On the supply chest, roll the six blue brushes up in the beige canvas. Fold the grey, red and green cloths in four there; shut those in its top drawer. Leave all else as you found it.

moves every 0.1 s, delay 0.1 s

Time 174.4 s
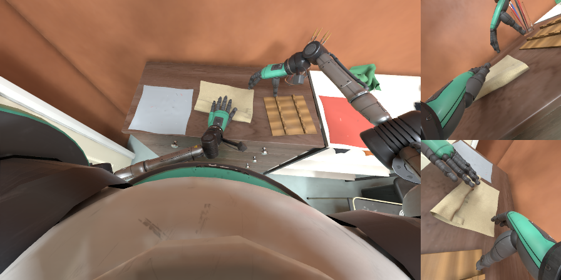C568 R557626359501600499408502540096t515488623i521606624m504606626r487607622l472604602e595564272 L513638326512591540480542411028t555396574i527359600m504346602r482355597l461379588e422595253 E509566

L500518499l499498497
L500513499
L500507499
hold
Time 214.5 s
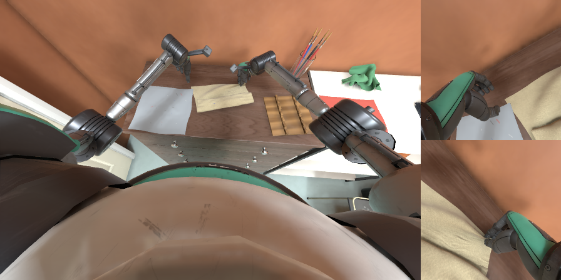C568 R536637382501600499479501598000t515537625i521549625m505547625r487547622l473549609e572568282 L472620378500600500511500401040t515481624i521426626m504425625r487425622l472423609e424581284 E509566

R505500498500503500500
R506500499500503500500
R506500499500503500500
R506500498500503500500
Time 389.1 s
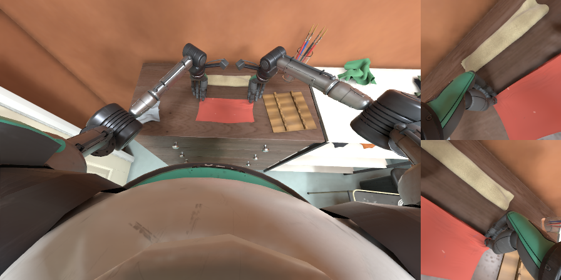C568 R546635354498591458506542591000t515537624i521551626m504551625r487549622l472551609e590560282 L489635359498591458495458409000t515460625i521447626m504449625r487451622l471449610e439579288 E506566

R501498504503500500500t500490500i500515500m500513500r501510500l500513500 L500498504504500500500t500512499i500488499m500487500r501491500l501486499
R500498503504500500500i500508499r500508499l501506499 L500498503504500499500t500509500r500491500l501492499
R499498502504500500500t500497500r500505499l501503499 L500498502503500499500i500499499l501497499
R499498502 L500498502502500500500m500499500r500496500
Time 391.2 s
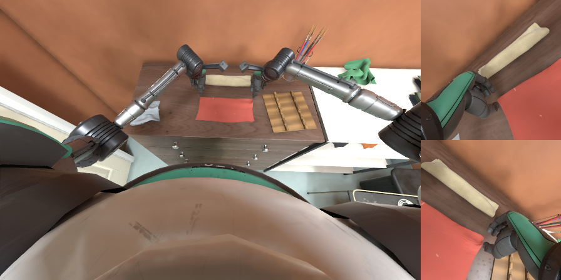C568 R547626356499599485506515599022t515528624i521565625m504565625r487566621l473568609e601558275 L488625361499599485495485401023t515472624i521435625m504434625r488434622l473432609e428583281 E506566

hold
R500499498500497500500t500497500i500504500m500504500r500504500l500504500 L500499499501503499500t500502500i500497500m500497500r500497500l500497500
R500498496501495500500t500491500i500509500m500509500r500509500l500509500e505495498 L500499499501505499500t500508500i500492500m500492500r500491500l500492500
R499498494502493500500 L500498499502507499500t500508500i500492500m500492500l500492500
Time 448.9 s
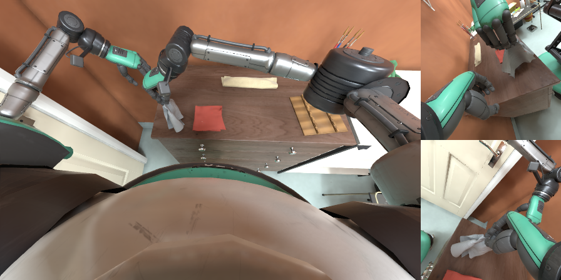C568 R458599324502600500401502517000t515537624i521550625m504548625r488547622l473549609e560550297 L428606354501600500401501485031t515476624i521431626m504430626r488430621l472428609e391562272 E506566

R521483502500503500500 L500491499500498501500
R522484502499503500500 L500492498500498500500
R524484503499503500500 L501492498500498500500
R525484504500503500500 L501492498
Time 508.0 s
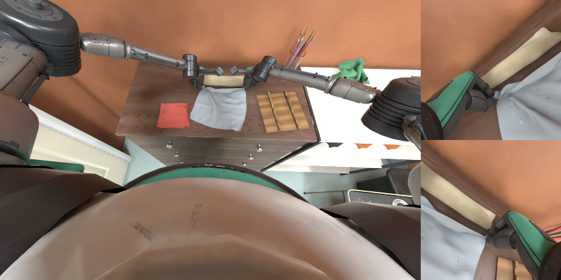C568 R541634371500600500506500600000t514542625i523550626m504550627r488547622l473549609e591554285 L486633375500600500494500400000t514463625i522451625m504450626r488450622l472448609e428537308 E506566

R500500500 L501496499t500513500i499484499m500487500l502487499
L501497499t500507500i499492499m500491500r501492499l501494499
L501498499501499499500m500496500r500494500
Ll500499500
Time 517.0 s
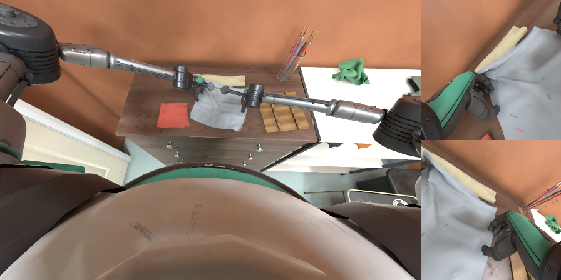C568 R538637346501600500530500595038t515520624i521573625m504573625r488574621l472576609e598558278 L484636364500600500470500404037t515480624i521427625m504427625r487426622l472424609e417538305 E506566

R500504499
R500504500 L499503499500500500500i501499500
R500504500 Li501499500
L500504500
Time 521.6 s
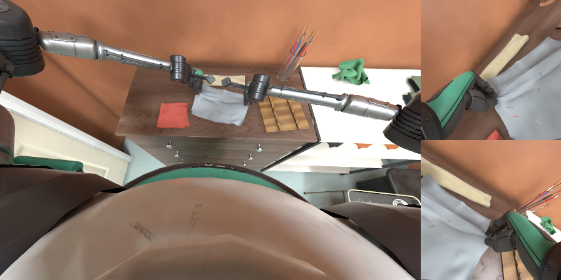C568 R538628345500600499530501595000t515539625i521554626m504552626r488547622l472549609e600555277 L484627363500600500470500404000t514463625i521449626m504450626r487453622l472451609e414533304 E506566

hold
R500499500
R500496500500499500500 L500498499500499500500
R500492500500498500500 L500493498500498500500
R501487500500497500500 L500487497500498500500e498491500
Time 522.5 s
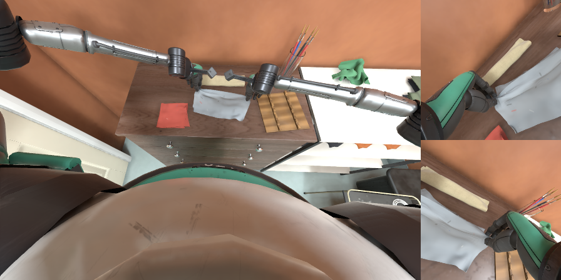C568 R539619346500600500525500597000t515539625i521554626m504552626r488547622l472549609e603551276 L484619361500600500475500403000t514463625i521449626m504450626r487453622l472451609e412529303 E506566

R502481504500496500500e506488500 L500482497500496500500e497491498
R502480505500495500500 L501481497500496500500e498491499
R503481506500495500500 L501481498500495500500e498492499
R503482507500495500500 L500482498500494500500e499492499
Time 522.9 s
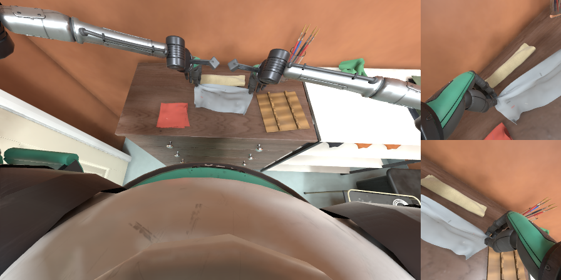C568 R540610347500600500518500598000t515539625i521554626m504552626r488547622l472549609e606546276 L484610360500600500482500402000t514462625i521449626m504450626r487453622l472451609e410525302 E506566

R503480509500494500500 L500481499500494500500
R503482510500494500500 L501483498500495500500
R503485510500495500500 L501485498500495501500
R503486510500496500500 L501486500500496501500
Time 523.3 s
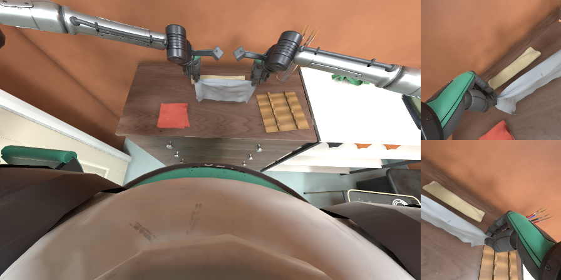C568 R541603352500600500510500600000t516539625i521554626m504552626r488547622l472549609e607543276 L484603359500600501490501400000t514462625i521449626m504450626r487453622l472451609e409522302 E506566

R503489508500497500500 L501489500499497500500
R502493504500498500500 L500493500499498500500
L500497500500499500500
hold
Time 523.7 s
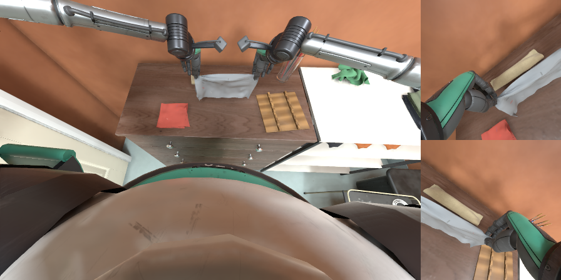C568 R542599354500600500506500600000t516539625i521554626m504552626r488547622l472549609e607541276 L485599359500600500494500400000t514462625i521449626m504450626r487453622l472451609e410520302 E506566

hold
hold
hold
R499501500
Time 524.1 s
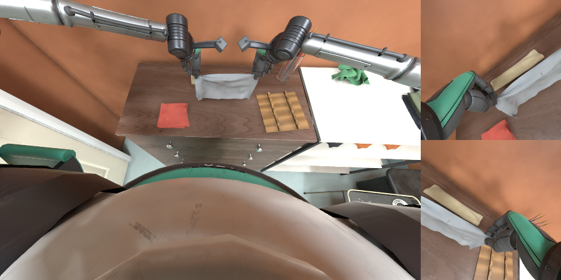C568 R542599354500600500506500600000t516539625i521554626m504552626r488547622l472549609e608541276 L485599359500600500494500400000t514462625i521449626m504450626r487453622l472451609e410520302 E506566

hold
R500500500
hold
hold
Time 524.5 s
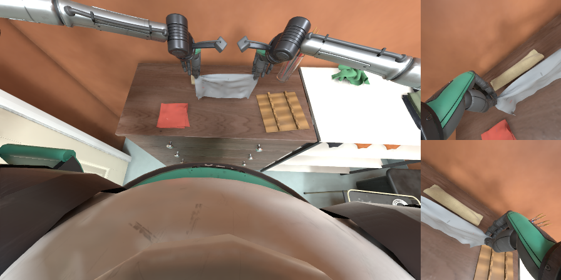C568 R542599354500600500506500600000t516539625i521554626m504552626r488547622l472549609e607541276 L485599359500600500494500400000t514462625i521449626m504450626r487453622l472451609e410520302 E506566

hold
hold
hold
hold
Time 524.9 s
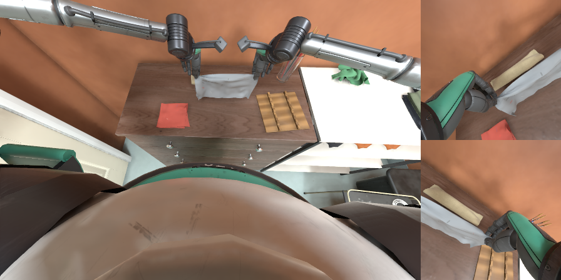C568 R542599354500600500506500600000t516539625i521554626m504552626r488547622l472549609e607541276 L485599359500600500494500400000t514462625i521449626m504450626r487453622l472451609e410520302 E506566

hold
hold
hold
hold
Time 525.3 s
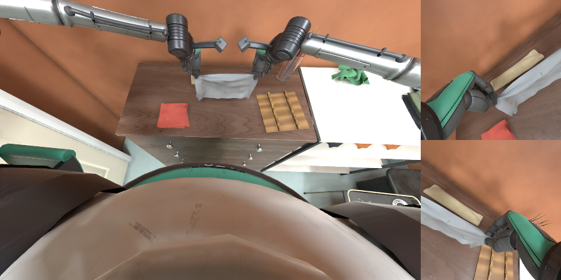C568 R542599354500600500506500600000t516539625i521554626m504552626r488547622l472549609e607541276 L485599359500600500494500400000t514462625i521449626m504450626r487453622l472451609e410520302 E506566

hold
hold
hold
L499499500
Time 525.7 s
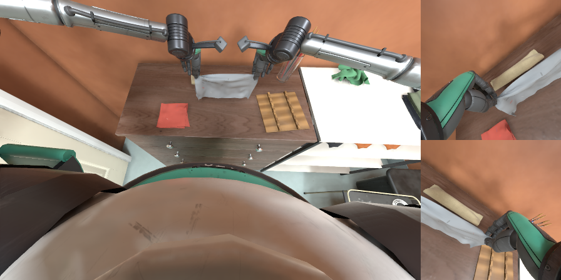C568 R542599354500600500506500600000t516539625i521554626m504552626r488547622l472549609e607541276 L485599359500600500494500400000t514462625i521449626m504450626r487453622l472451609e410520302 E506566

R501499499
L499498500
R502499500
hold
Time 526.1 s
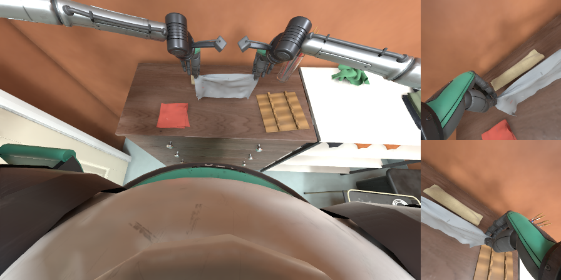C568 R542599354500600500506500600000t516539625i521554626m504552626r488547622l472549609e608541276 L484599359500600500494500400000t514462625i521449626m504450626r487453622l472451609e409520302 E506566

hold
hold
hold
hold
hold
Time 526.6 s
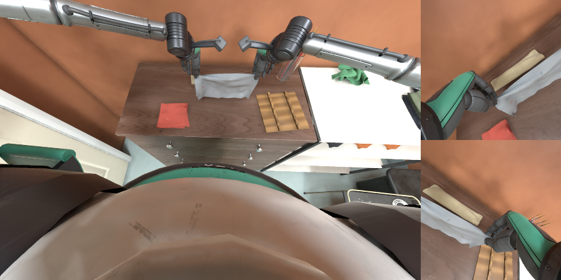C568 R542599354500600500506500600000t516539625i521554626m504552626r488547622l472549609e608541276 L484599359500600500494500400000t514462625i521449626m504450626r487453622l472451609e409520302 E506566

hold
R500502503 L500502503
R500504506 L500504506
R500506508 L500506508
R501507508 L500507507
R501508505 L500508505
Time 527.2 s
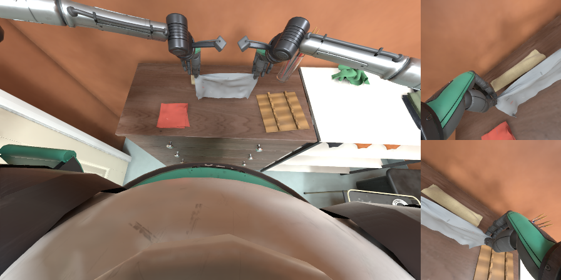C568 R542601357500600500506500600000t516539625i521554626m504552626r488547622l472549609e606542277 L484601362500600500494500400000t514462625i521449626m504450626r487453622l472451609e411522303 E506566

R500509502501500500500 L500509502501500500500
R500510497502500500500 L500511498503500500500e501504501
R500512493503500499500 L499512493504500500500e499504500
R500512490504500499500 L499512490503500500500e498506499
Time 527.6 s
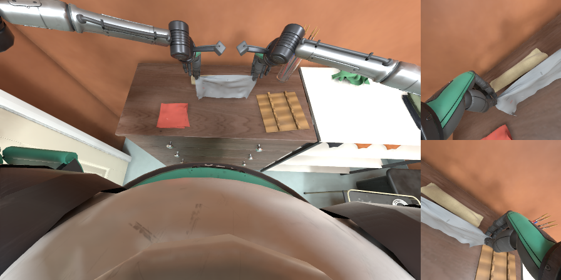C568 R542605358500600501506499600000t516539625i521554626m504552626r488547622l472549609e606543277 L485604362500600502494502400000t514462625i521449626m504450626r487453622l472451609e412523303 E506566

R500510489504500500500 L499509489503500500500e496505498
R500509487503500500500 L499509487503500500500e496505498
R499510485503500500500 L499509485503500500500e496506498
R499507486503500500500 L499507486503500500500e496505498
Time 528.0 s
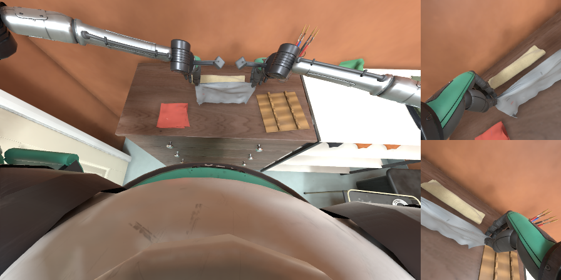C568 R542610353501600506506494600000t516539625i521554626m504552626r488547622l472549609e608546274 L484609358500600506494506400000t514462625i521449626m504450626r487453622l472451609e410525303 E506566

R499508486503500500500 L499507486503500500500e496506498
R499508487503500500500 L498509487504500500500e496507498
R499509487503500500500 L498509487504500499500e497507498
R500510488504500499500 L499509487503500499500
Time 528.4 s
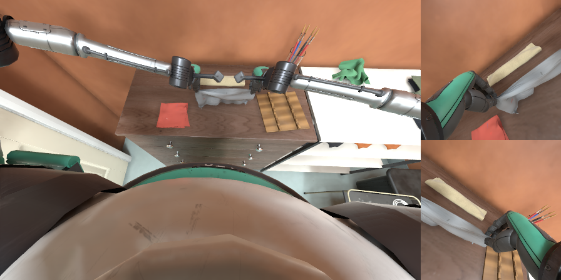C568 R542613347500599512506488599000t516539625i521555626m504552626r488547622l472549609e610548270 L484613351500599513494513401000t514462625i521449626m504450626r487453622l472451609e408529302 E506566

R499510488504500499500 L499510488503500500500
R499510488503500500500 L499510488504500500500
R500510487503500500500 L499510488504500500500
R500510488503500500500i499491497e502503495 L499510488503500500500
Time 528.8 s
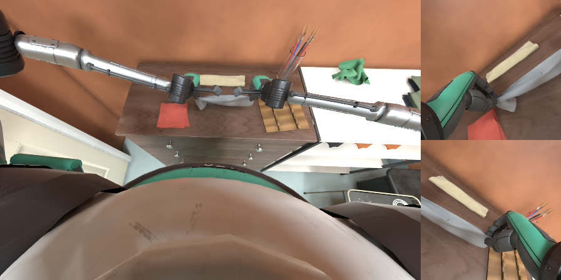C568 R541618342501598517506483598000t516539625i521555626m504552626r488547622l472549609e611551267 L484617346501598518494518402000t514462625i521449626m504450626r487453622l472451609e408533301 E506566

R499510488503500500500 L499510488503500500500
R499509488503500500500 L499510488503500500500
R500510487503500500500 L499509488503500500500
R500510488503500500500 L499510487503500500500
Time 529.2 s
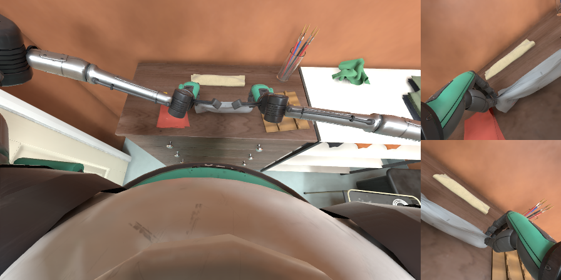C568 R541622337501598521506479598000t516539625i521555626m504552625r488547622l472549609e612552265 L483621342501598522494522403000t514462625i521449626m504450626r487453622l472451609e408536301 E506566

R499510488503500499500 L499510487
R499510488503500499500 L500510488502500500500
R499510488503500500500 L499509488503500500500e497515495
R500510487502500500500 L499509488503500499500e496516494
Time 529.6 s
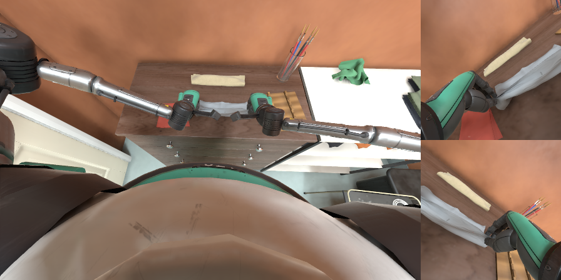C568 R541626332502597526505474596000t516539625i521555626m504552625r488547622l472549609e612556262 L483625337501597526494526403000t514462625i521449626m504450626r487453622l472451609e409540300 E506566

R500510487502500500500 L499509488503500499500
R499509488502500500500 L499509488502500500500
R499509488 L499509488
R499508488501500500500 L499508488501500500500
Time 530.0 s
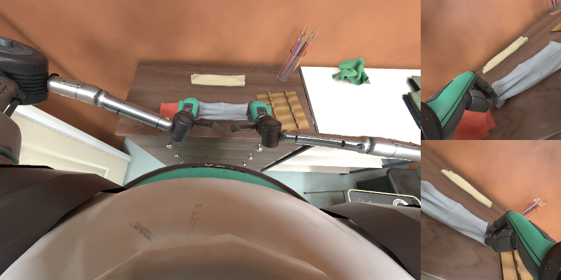C568 R541630327502596529506471595000t516539625i521555626m504552625r488547622l472549609e612558260 L483629332502596529495529405000t514462625i521449626m504450626r487453622l472451609e408546298 E506566

R499507489502500500500e500502498 L499507489502500500500e499511495
R499506490 L499506490e497512493
R500506491 L499506491501500500500e497511493
R500505493 L499505493
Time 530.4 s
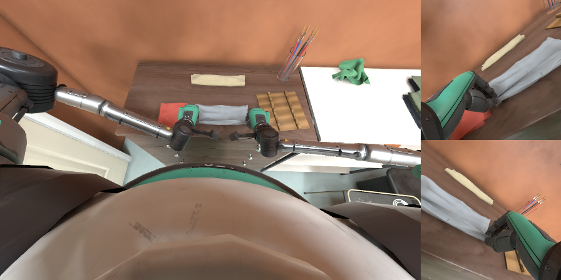C568 R540633322502595531505469595000t516539625i521555626m504552625r488547622l472549609e612559258 L482633327502595531494531405000t514462625i521449626m504450626r487453622l472451609e408551296 E506566

R500505494 L499505493
R500504494 L500504494
R500502495 L500502496
R500501497 L500501498
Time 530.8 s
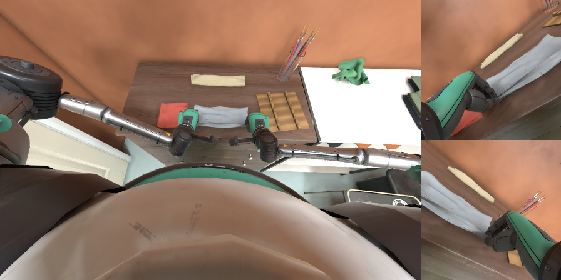C568 R540636319502595531505469595000t516539625i521555626m504552625r488547622l472549609e612561257 L482635324502595532494532405000t514462625i521449626m504450626r487453622l472451609e408553295 E506566

hold
hold
hold
R500499499t500511497i499493498m500498499r500502500l500501501 L499499498t502489496i500507498m501501499r500498500l500498500
R500499498t500502499i500500499m500505500r499508500l498507501 L499499497t501498498i500498500m500494500r500492500l499493500
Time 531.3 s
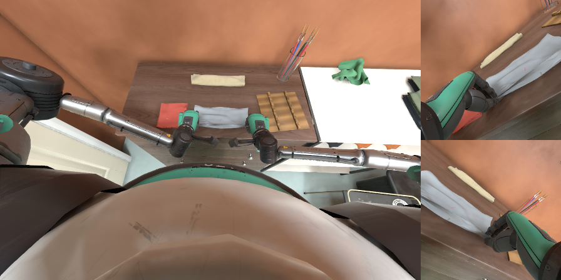C568 R540636318502595531505469595000t516539625i521555626m504552625r488547622l472549609e612561257 L482635323502595532494532405000t514462625i521449626m504450626r487453622l472451609e408554295 E506566

R500499496t499492499i500508499m500512500r500515500l499515501 L500499496t501507499i500487501m500488500r499480502l499484500
R500498496t499488499i500512499m500513499r500519501l500516500 L500498496t500511500i500486500m500485500r499480502l500483500
R500498496t499488500m500510500r500511500 L500498496t500511501i500485500r501488499l501489500
R500498496t500494500i500505500m500504500r500505500l501506499 L500498496i500494499r501497498l501494500
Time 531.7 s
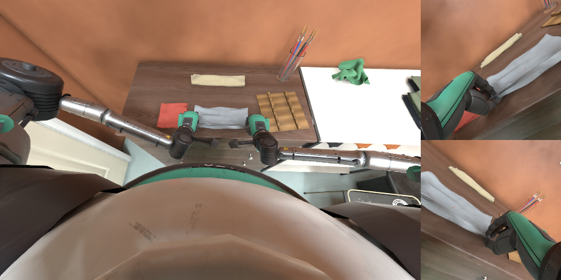C568 R540636317502595531506469595013t515533624i521561625m504562625r487561622l471563610e613561256 L482635322502595532494532405013t515467624i521440627m504439625r486436624l471437609e407554295 E506566

R500498496 L500498496t500502500
R500499496r500501500 L500498496i500501499
R500499497 L500498497
R500499498 L500499497
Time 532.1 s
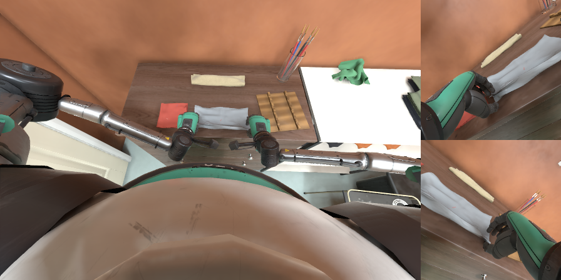C568 R540635315502595531505469595024t515527624i521566625m504566625r487566622l472568609e613561255 L482634320502595532494532405024t515473625i521434626m504433626r487433622l472431609e407554294 E506566

hold
hold
hold
R501494498 L498494500498500500500
